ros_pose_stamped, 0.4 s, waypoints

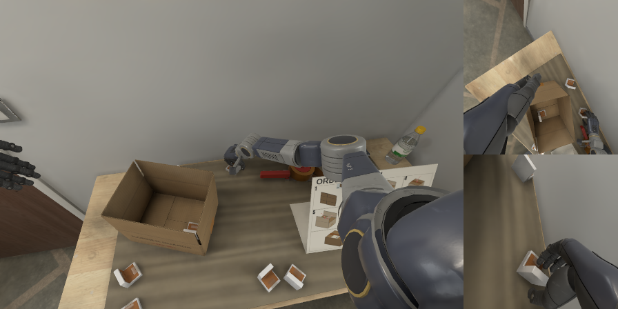R 621 -238 62, 2 -28 -96, 82 55 -14, 44, tips 14 18 124, 21 76 125, 4 76 126, -13 76 121, -27 79 109. L 552 291 451, 3 -92 -39, -17 -39 91, 29, tips 55 -104 75, 27 -145 95, 4 -150 106, -18 -145 97, -40 -122 85. Base. Head -20 50. Camera 108 -26 804, 60 -22 -77, -34 -94 0
right_pose: {position: {x: 0.6209, y: -0.2385, z: 0.0616}, orientation: {x: 0.459, y: 0.877, z: -0.120, w: 0.074}}
right_gripper: {position: 0.0437}
right_thumb: {thumb_x: 0.0145, thumb_y: 0.0175, thumb_z: 0.1241}
right_index: {index_x: 0.0208, index_y: 0.0763, index_z: 0.1254}
right_middle: {middle_x: 0.0040, middle_y: 0.0762, middle_z: 0.1255}
right_ring: {ring_x: -0.0127, ring_y: 0.0764, ring_z: 0.1213}
right_little: {little_x: -0.0274, little_y: 0.0788, little_z: 0.1090}
left_pose: {position: {x: 0.5515, y: 0.2908, z: 0.4510}, orientation: {x: 0.830, y: -0.063, z: 0.061, w: 0.550}}
left_gripper: {position: 0.0290}
left_thumb: {thumb_x: 0.0550, thumb_y: -0.1035, thumb_z: 0.0748}
left_index: {index_x: 0.0267, index_y: -0.1451, index_z: 0.0953}
left_middle: {middle_x: 0.0043, middle_y: -0.1499, middle_z: 0.1065}
left_ring: {ring_x: -0.0177, ring_y: -0.1451, ring_z: 0.0972}
left_little: {little_x: -0.0403, little_y: -0.1224, little_z: 0.0851}
base: {forward: 0.0000, left: 0.0000, turn_left: 0.000}
head: {pan: -0.350, tilt: 0.872}

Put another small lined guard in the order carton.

right_pose: {position: {x: 0.6212, y: -0.2385, z: 0.0520}, orientation: {x: 0.459, y: 0.877, z: -0.120, w: 0.076}}
right_gripper: {position: 0.0417}
right_thumb: {thumb_x: 0.0150, thumb_y: 0.0199, thumb_z: 0.1241}
right_index: {index_x: 0.0208, index_y: 0.0743, index_z: 0.1254}
right_middle: {middle_x: 0.0041, middle_y: 0.0737, middle_z: 0.1255}
right_ring: {ring_x: -0.0126, ring_y: 0.0745, ring_z: 0.1213}
right_little: {little_x: -0.0273, little_y: 0.0764, little_z: 0.1090}
left_pose: {position: {x: 0.5508, y: 0.2908, z: 0.4513}, orientation: {x: 0.830, y: -0.064, z: 0.061, w: 0.550}}
left_gripper: {position: 0.0291}
left_thumb: {thumb_x: 0.0551, thumb_y: -0.1035, thumb_z: 0.0749}
left_index: {index_x: 0.0266, index_y: -0.1454, index_z: 0.0948}
left_middle: {middle_x: 0.0043, middle_y: -0.1531, middle_z: 0.1022}
left_ring: {ring_x: -0.0176, ring_y: -0.1452, ring_z: 0.0971}
left_little: {little_x: -0.0404, little_y: -0.1224, little_z: 0.0851}
base: {forward: 0.0001, left: 0.0001, turn_left: 0.000}
head: {pan: -0.352, tilt: 0.872}
